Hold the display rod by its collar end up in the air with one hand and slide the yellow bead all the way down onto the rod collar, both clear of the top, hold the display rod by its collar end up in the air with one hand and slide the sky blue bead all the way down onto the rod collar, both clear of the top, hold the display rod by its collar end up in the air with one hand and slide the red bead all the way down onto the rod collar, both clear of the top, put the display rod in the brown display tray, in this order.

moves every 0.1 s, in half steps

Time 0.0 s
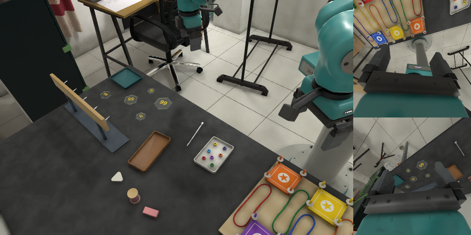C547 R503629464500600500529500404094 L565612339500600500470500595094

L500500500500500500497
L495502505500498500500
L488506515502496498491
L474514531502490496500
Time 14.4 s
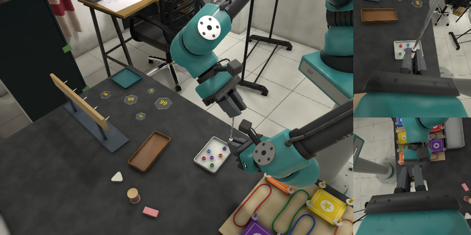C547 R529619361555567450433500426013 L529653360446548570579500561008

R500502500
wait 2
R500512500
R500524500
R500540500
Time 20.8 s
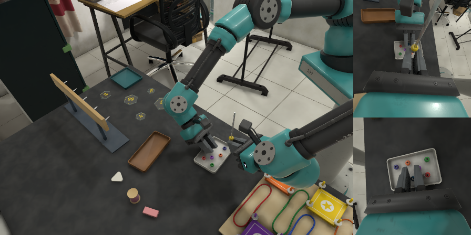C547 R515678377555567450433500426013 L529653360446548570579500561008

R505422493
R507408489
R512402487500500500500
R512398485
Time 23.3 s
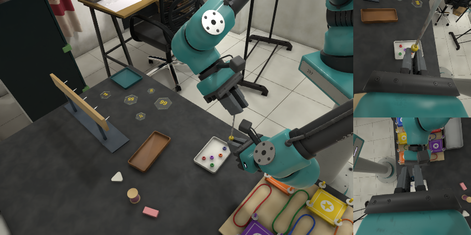C547 R529616361554568451432500426013 L529653360446548570579500561008

R500512500
R500510500
R500508500
R500504500
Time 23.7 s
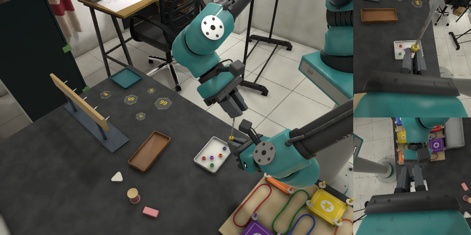C547 R529619361554568450432500426013 L529653360446548570579500561008

hold
hold
R500510500
R500522500
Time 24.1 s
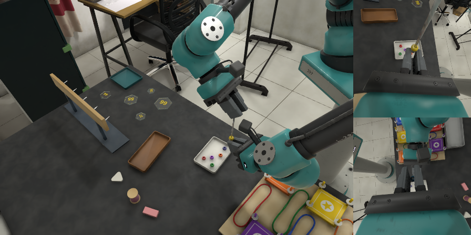C547 R529620361554568450432500426013 L529653360446548570579500561008

R498534500
R498544500
R500552502
R500550502
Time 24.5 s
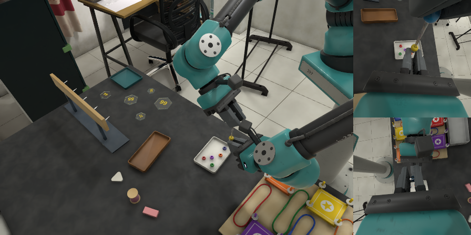C547 R529629361554568451433500426013 L529653360446548570579500561008

R498548502
R498548500
R500538500
R500526500
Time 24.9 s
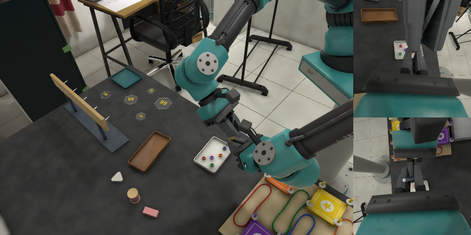C547 R529639361554568450432500426013 L529653360446548570579500561008

R500518500
R500514500
R500508500
hold
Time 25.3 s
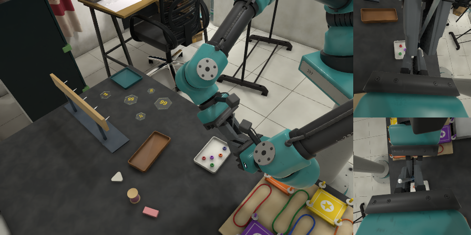C547 R529642361554568451432500426013 L529653360446548569579500561008

hold
R500502500500500500510
R500502500500500500509
hold
